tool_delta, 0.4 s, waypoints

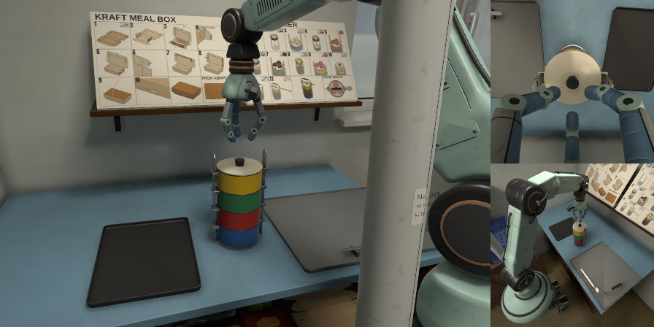R -4 241 810, 1 100 -2, -98 2 21, 37, tips 0 -26 147, 23 14 147, -22 13 146. Base. Camera 545, 1 37 93, 100 -3 0

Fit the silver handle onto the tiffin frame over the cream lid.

R452389513499500546511t500494500i504502500m495503500 B500500500
